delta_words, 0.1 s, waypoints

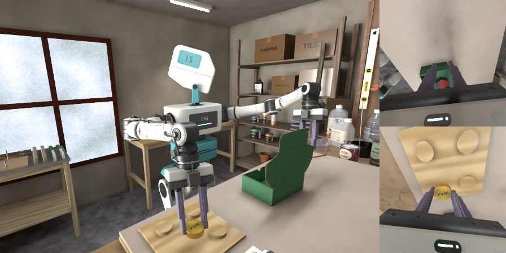R 1 391 487, 7 98 -20, 94 0 34, 52. L 523 299 866, -9 97 -23, 54 -14 -83, 38. Base. Camera 502, -1 22 98, 100 3 0

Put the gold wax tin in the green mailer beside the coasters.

R right 64 up 15 away 71 cw 1 close 10 L near 1 cw 1 B500500499
